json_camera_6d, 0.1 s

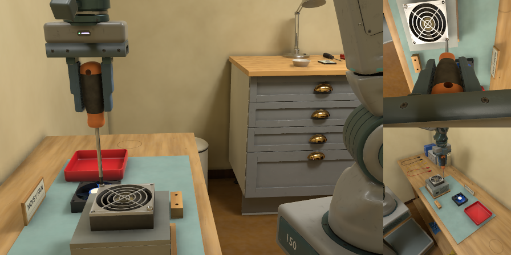R -150 -38 575, 0 95 32, -100 2 -6, 32. Camera 408, 0 -95 -30
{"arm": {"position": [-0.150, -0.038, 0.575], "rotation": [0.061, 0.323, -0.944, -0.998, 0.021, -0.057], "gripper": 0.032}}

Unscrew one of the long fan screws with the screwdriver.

{"arm": {"position": [-0.150, -0.038, 0.575], "rotation": [0.060, 0.323, -0.944, -0.998, 0.020, -0.056], "gripper": 0.022}}
